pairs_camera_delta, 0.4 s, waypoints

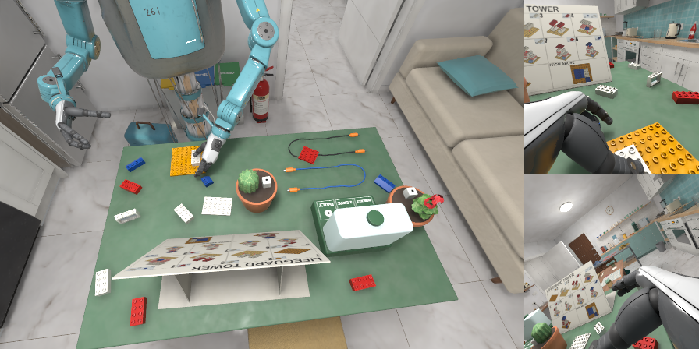R -497 -138 715, 95 28 11, -18 82 -54, 96, tips 15 -12 123, 21 106 124, 4 106 125. L -233 -36 865, -63 45 64, -8 -85 52, 48, tips 24 -3 124, 15 -89 125, 6 -43 74. Base. Camera 756, 1 -52 -85

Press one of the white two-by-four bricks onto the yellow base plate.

R: position x=-1 y=+1 z=+0 rotation rx=+0.1 ry=+0.0 rz=+0.0 | L: position x=-2 y=+6 z=+14 rotation rx=-0.9 ry=+0.7 rz=-0.6 grip=-15 thumb thumb_x=-20 thumb_y=-5 thumb_z=-1 index index_x=+0 index_y=+0 index_z=+0 middle middle_x=+0 middle_y=+0 middle_z=+0 | base forward=+0 left=+0 turn_left=+0.0
